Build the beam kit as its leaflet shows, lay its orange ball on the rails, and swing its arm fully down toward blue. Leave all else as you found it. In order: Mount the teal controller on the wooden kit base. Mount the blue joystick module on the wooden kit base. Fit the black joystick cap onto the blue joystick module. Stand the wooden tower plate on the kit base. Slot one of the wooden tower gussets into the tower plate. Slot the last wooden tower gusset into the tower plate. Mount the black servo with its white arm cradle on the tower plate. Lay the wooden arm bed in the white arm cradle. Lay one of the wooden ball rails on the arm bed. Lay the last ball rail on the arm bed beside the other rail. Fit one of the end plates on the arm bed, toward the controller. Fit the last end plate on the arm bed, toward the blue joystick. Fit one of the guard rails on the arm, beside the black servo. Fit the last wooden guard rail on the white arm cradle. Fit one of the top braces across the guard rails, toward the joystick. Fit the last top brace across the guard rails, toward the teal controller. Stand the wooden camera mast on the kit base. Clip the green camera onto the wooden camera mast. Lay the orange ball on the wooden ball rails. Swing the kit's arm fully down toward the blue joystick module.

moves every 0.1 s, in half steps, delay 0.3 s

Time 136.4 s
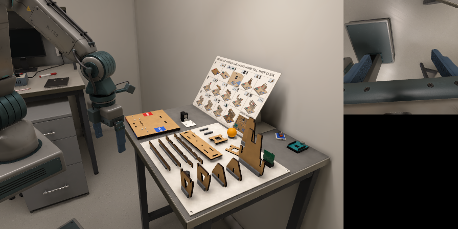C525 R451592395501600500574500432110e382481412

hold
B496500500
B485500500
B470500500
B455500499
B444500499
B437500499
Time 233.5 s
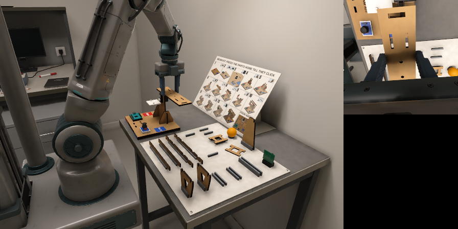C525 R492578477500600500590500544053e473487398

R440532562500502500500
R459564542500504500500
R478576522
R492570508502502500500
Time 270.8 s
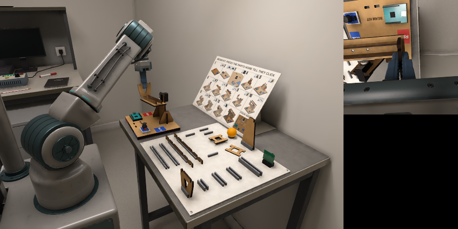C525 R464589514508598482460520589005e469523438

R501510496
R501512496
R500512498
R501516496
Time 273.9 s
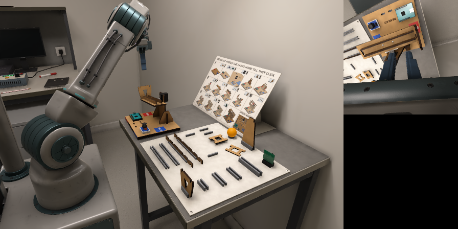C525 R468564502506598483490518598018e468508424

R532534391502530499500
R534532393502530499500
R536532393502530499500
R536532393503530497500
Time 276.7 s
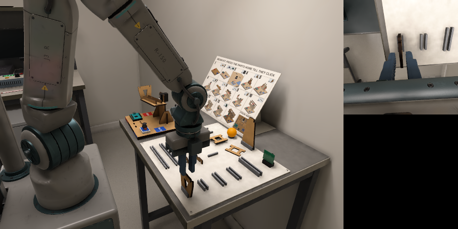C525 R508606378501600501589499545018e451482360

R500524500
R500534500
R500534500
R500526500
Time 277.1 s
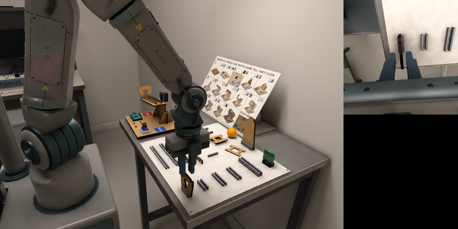C525 R508608378501600501589499545018e453483359

R500520500498500500500
hold
hold
hold
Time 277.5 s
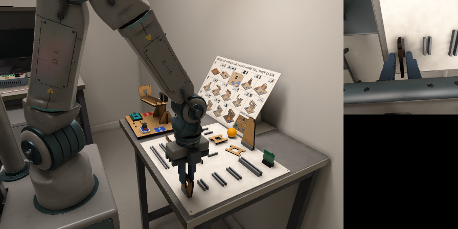C525 R508613378500600501589499545018e458484358

hold
hold
R500500500500500500482
hold
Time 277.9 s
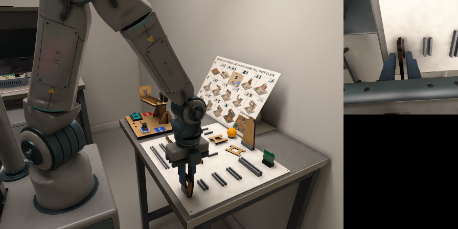C525 R508614378501600500589500545018e459485358

hold
hold
hold
hold
R500492500
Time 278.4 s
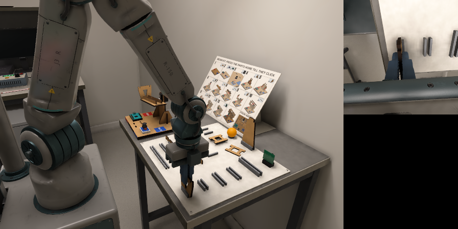C525 R508614378501600500589499545005e459485358

R500474500
R497460514500510500500
R488454542498524500500
R480456573496538499500
R475458597495548497500
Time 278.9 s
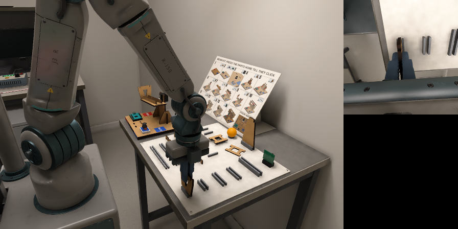C525 R508610378501600500590500543005e455483360

R473460607495552497500
R472460610495552495500
R472460610495554495500
R472460610495554495500
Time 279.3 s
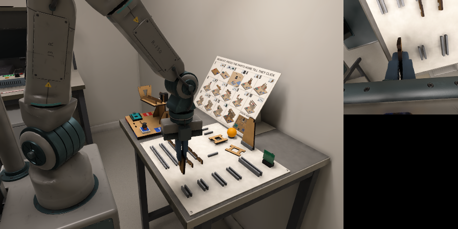C525 R503601396502600496599498514005e447480369

R472462610497554495500
R472462610498552493500
R472460610498554491500
R472460610498554491500
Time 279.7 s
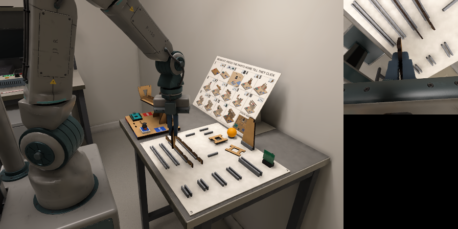C525 R497593418504600492597494477005e446480375

R472460610498554491500
R472462610498552491500e541518545
R472462608498552491500
R474464601498550491500
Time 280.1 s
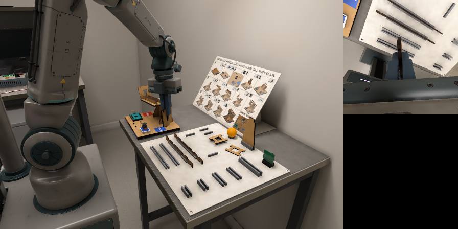C525 R491585440506599488582488444005e450482382

R476468591498544491500
R479472579498538491500
R484480566500532492500
R488492549499526494500
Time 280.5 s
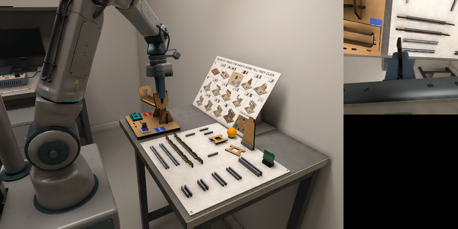C525 R486578461507598484558483420005e457486393

R493506529501518496500
R497518512
R500518500
R501510496500500500500
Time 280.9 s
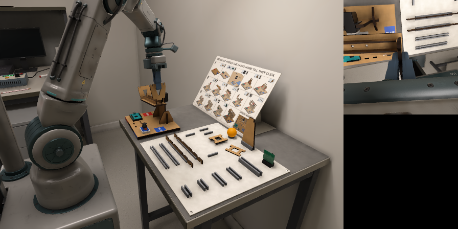C525 R483576472508598482541480411005e459490401

hold
hold
R501502496504500501500
R504506493507502504500
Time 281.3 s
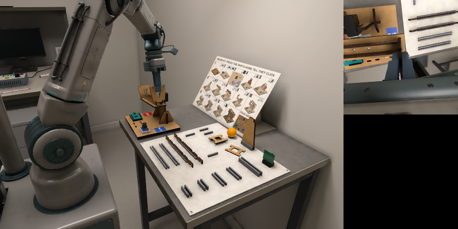C525 R483578472508598482540480411005e459490402

hold
hold
R500504500
R500510500
R500512498
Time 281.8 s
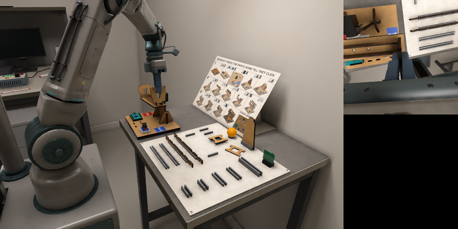C525 R484579471506599485540484410005e459490400

R502512499
R501510496
R501512496502500500500
R501510496506500501500
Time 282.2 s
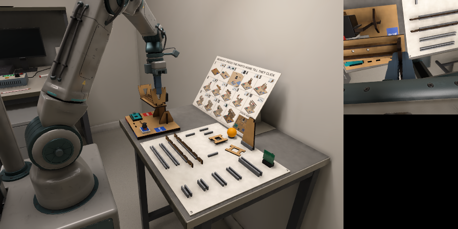C525 R484581471506599485540484410005e460490400

R503510497510500502500
R501512494513500505500
R502514492515500508500
R504516493519500509500
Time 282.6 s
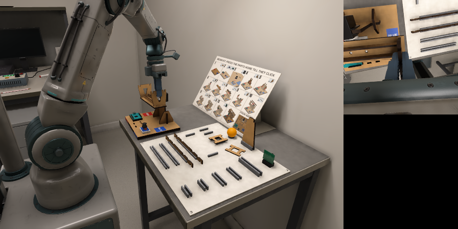C525 R484583470506599487540486409005e460489399

R504516493520500509500
R504518493520500509500
R504520493520500509500
R501520494519500509500
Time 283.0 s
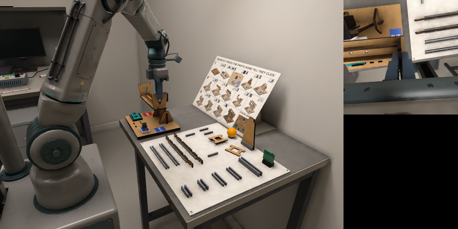C525 R485586469501600499540498408005e460488394

R501516494519500509500
R501512496515500508500
R501512496511500507500
R500512500505500503500
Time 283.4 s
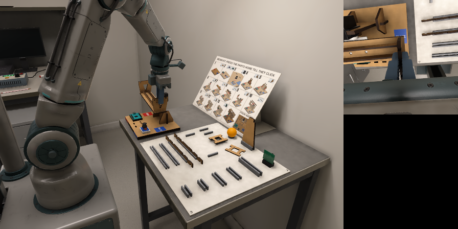C525 R485590467495599512540513409005e461487389

R500512500e513506497
R500512502
R499516504
R499520504
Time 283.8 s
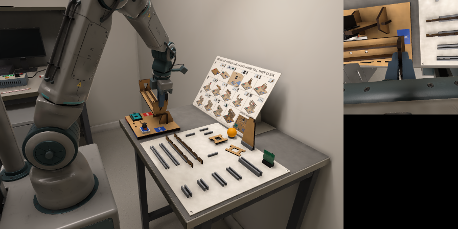C525 R486591467492598519539521410005e463487387

R497522503
hold
hold
R500518502
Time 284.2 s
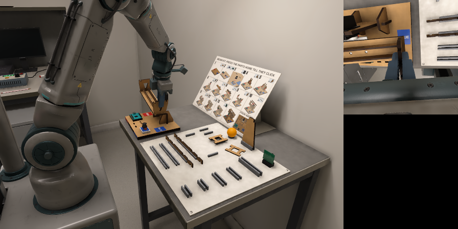C525 R486592467492598519539521411005e463488387

R500512502
R500506500
R500502500
R500500500
hold
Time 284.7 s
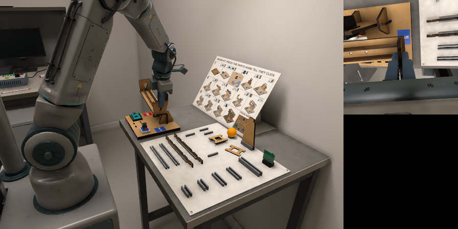C525 R486592467492598519539521410005e463488387

hold
R500500498500500500511
hold
hold
hold
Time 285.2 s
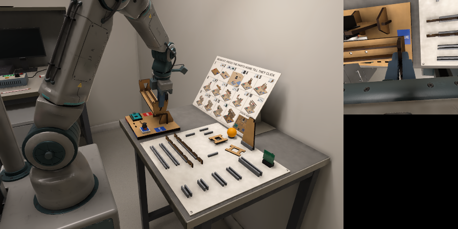C525 R486592467492598519539521410016e463487387

R500492498
R503478497
R504458493500506500500
R505440487500514502500
R509422481497528503500
